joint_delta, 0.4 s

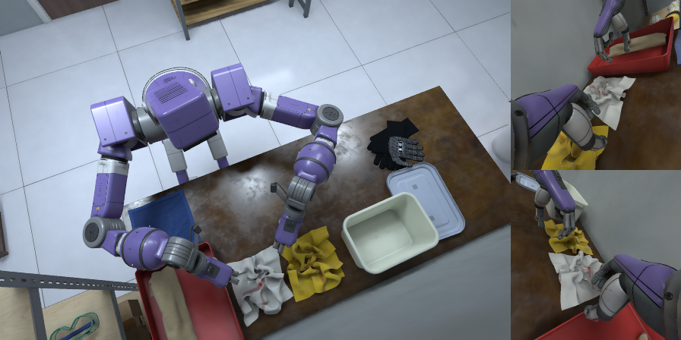R joints 110 29 -58 96 67 -78 15, 594 -18 111, 2 2 -100, 72 70 3, 44, tips 15 18 124, 24 76 125, 6 76 125, -10 40 66. L joints 107 63 -61 112 79 -65 12, 550 195 91, 4 -3 -100, -81 59 -5, 43, tips 15 -18 124, 24 -76 126, 7 -76 126, -10 -40 66. Torso joints 265. Base. Camera 692 58 1200, -33 11 -94, 33 94 0

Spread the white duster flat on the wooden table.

R489463454517395495655497t500501500i500498500m500498500r500500500 L494437484443483507468499t500501500i500501500m500500500r500500501 T501 B500500500
